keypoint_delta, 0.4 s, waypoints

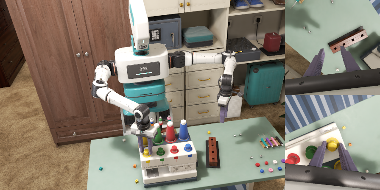R -72 1044 1085, 0 100 0, -91 0 42, 38. L 391 1038 1314, 0 100 0, -49 0 -87, 50. Base. Camera 1270, -5 54 84, 100 9 0

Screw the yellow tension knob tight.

R501500499480499505516499497 L500500500500499500500499500
